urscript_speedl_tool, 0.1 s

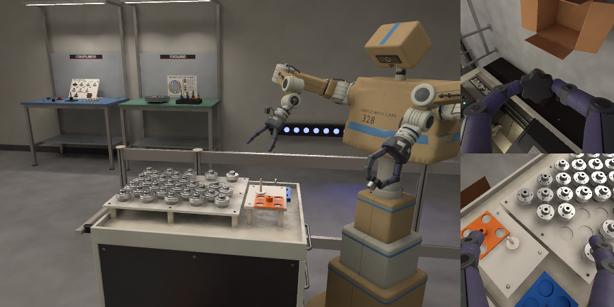R 121 351 1373, -59 71 -39, -55 0 84, 126, tips 0 -75 146, 0 74 147. L 433 351 953, -62 71 -34, 76 65 -3, 33, tips 0 25 145, 0 -25 146. Base. Camera 623, 0 27 96, 100 0 0

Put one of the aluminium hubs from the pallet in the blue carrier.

speedl(in_tool([0.006, 0.054, 0.095, -0.07, -0.01, 0.05]), a=5) # right
rq_move(11) # right
set_thumb([0.000, 0.088, -0.001]) # right
set_index([0.000, -0.088, -0.001]) # right
speedl(in_tool([0.000, 0.000, 0.000, 0.00, 0.00, 0.00]), a=5) # left
rq_move(219) # left
set_thumb([0.000, 0.000, 0.000]) # left
set_index([0.000, 0.000, 0.000]) # left
set_base([0.001, 0.004, -0.01])
